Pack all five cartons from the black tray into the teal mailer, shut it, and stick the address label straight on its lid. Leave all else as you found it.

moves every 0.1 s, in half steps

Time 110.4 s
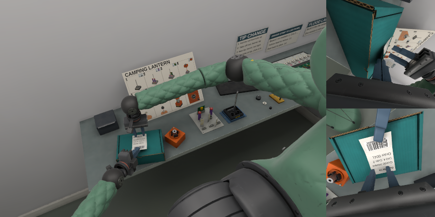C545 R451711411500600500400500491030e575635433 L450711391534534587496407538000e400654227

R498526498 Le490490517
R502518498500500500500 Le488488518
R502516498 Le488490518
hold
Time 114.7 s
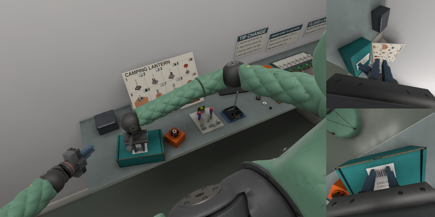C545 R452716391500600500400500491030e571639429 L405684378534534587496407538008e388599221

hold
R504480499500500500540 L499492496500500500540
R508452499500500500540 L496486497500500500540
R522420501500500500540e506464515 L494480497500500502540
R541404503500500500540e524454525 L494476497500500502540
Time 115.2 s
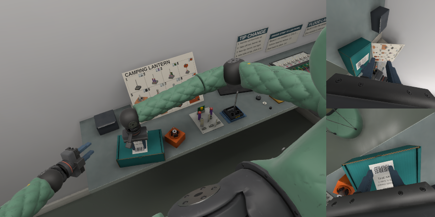C545 R453708392500600500400500491055e573635432 L403682378534534587496408538042e388598221

R567408505500500500524e545458532 L493474495500500500538
R585428505e561472532 L491476495
R588440507e562476530 L492480497
R575452506e554480523 L494484499
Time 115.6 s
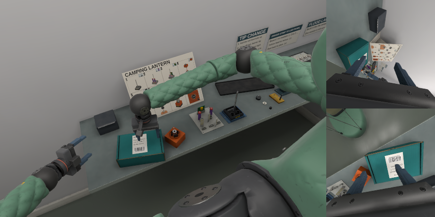C545 R468692393500600500400500491079e586627439 L401678378534535587496408538080e389595219

R555468503e538488515 L496490499
R536478501 L496492497
R520488499 L497494496
R508494499500500500500
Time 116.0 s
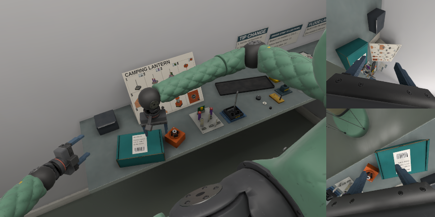C545 R476687394500600500400500491079e593625442 L399677378535535587496408538080e389595219

hold
hold
hold
hold
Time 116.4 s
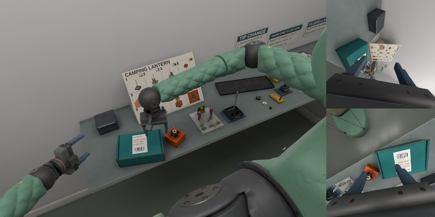C545 R476687394500600500400500491079e593625442 L399677378535535587496408538080e389595219

L506496497
L506496497
hold
hold
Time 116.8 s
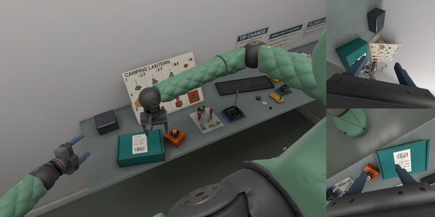C545 R477687394500600500400500491079e593625442 L400676378535535587496408538080e389595219

hold
hold
hold
hold
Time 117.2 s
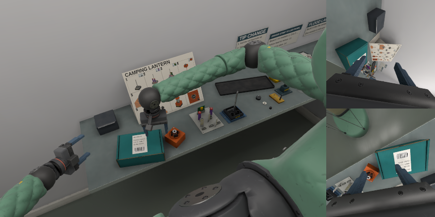C545 R476687394500600500400500491079e593625442 L400676378535535587496408538080e389595219

hold
hold
hold
hold
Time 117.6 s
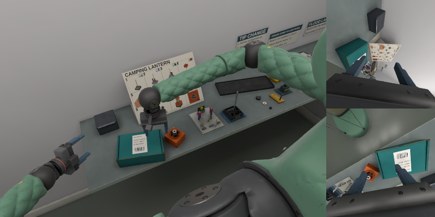C545 R477687394500600500400500491079e593625442 L400676378535535587496408538080e389595219

done
